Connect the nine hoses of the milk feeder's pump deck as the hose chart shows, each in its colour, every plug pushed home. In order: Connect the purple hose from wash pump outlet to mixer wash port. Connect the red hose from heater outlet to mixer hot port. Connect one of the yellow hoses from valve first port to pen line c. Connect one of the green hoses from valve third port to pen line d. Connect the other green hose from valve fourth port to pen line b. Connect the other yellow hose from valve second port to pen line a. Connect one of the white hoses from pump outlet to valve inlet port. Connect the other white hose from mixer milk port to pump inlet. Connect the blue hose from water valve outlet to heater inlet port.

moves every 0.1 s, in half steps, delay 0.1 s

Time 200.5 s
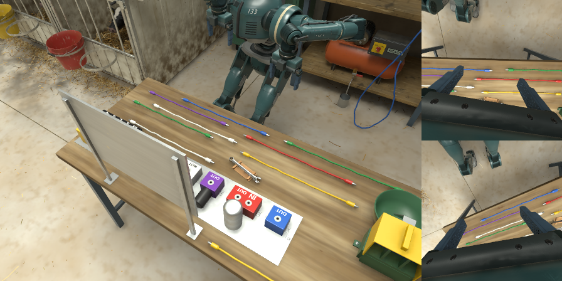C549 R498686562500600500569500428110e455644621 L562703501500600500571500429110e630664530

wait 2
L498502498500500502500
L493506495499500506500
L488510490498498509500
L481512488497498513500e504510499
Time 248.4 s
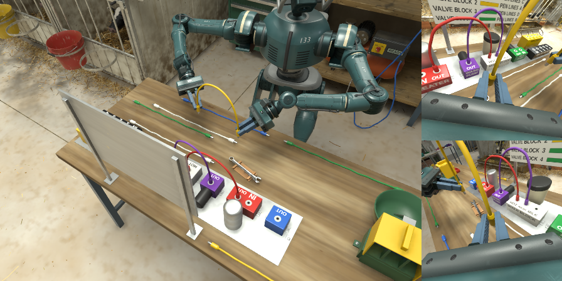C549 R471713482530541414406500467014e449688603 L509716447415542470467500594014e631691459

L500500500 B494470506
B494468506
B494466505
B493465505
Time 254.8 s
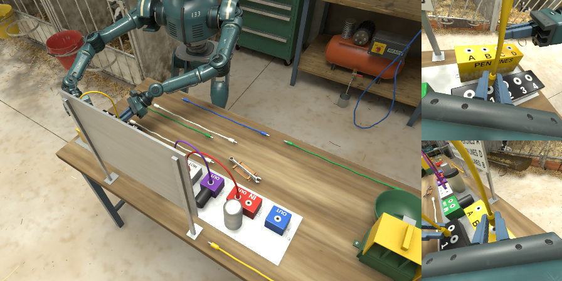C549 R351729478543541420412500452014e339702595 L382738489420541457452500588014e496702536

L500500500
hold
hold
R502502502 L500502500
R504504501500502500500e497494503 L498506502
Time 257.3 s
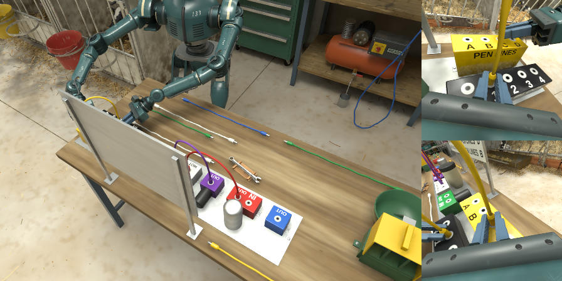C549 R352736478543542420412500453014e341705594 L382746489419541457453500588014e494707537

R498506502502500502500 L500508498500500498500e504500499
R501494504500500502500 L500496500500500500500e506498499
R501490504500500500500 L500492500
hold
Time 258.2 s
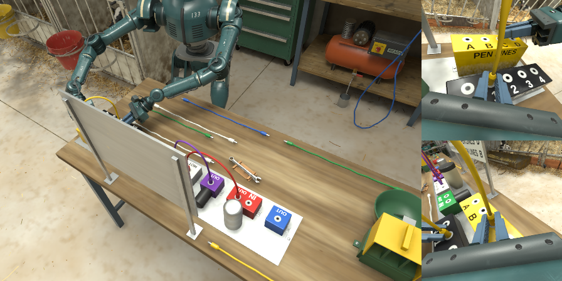C549 R352736478542542420412500453013e340704596 L382746489420541457453500588014e495707537

hold
hold
hold
R491498514 L516498509
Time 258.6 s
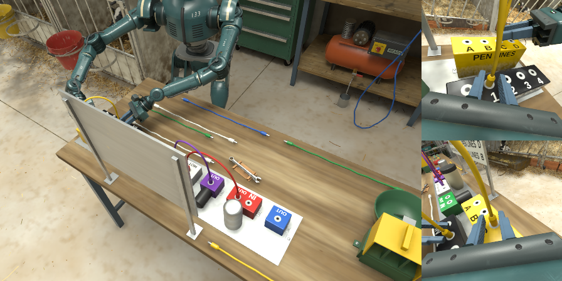C549 R352735478542541419412499453027e340704596 L381745489419540457453500588027e495707537

R481490537 L537490521
R474474557 L551486528502500498500
R473458572 L556484531503500493500
R481450580 L553486529504500491500e554470486
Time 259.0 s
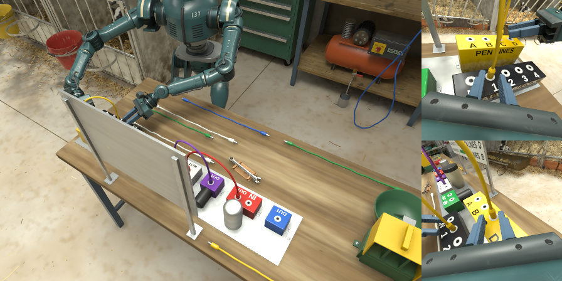C549 R347731487542541419411499454027e333701608 L390742494420542457453500588027e508708535

R494448585 L546488525506502490500e542462487
R517460586 L534490517504502491500
R540478588 L523492511503500495500
R554490588 L514494507
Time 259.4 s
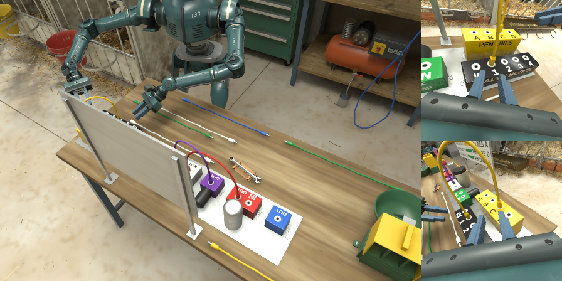C549 R348721506542541419411499454027e327694628 L399739499422548459453500588027e515702533

R560496587500498498503 L511496506500500498503
R562500585504498501500 L517496504499502496500
R564504584508496507500 L527498502500506490500
R558508567513494512500 L537504500500510482500
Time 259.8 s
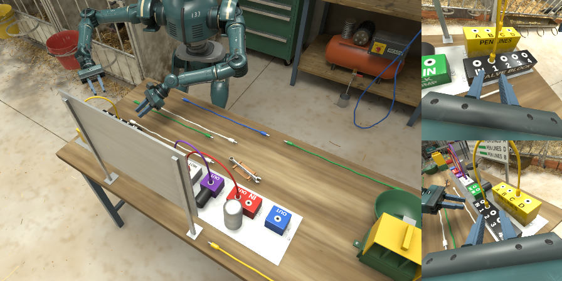C549 R361721526542543420412499453030e327689645 L403738500423550460454501589030e519699533

R545516545522492516500 L546506496498514474500
R530520524525492521500 L552508493499518467500
R523522513526492523500 L553508490499518467500
R520520508525490521500 L553508490499518467500
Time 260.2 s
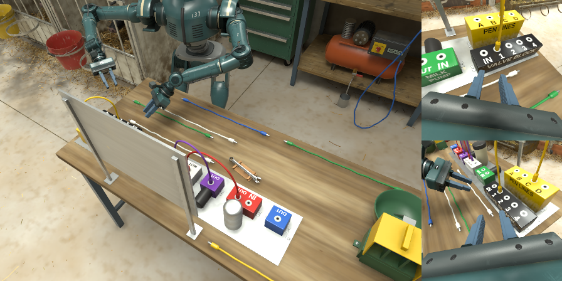C549 R370724535539560430415495448030e327689644 L413739499431564467466510593030e522684532

R518520508525490521500 L553510490499518467500
R516520509526492523500 L553508490499518467500
R516518509526492523500e497496449 L553508490499518466500
R519518510525492521500 L553506490499518466500
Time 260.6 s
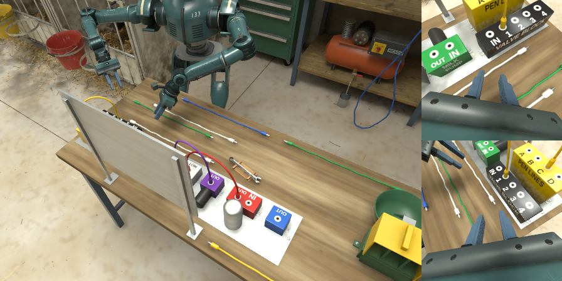C549 R374729537531578446419491441030e327690633 L424741497445579475482518597030e524678533

R517518511525492521500 L553506490499518467500
R517520511525492521500 L555504488497518468500
R516518509523492522500 L553504488497518468500
R517516511523492522500 L553504488499518467500
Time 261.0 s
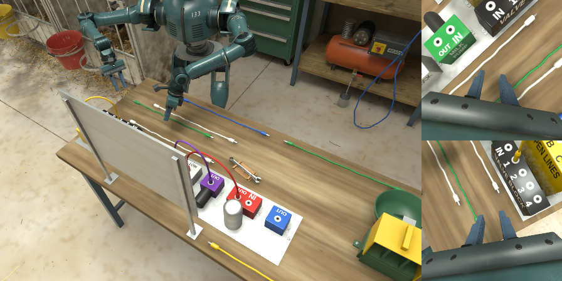C549 R377732539521590461424490436030e327689624 L435742495460590480498521598030e525676533

R517516511526492523500 L553504490499516467500
R517516511526492523500 L555504488499516467500
R515516511525492521500 L555504488499518467500
R515514511525492521500 L555502488497518468500e488482503
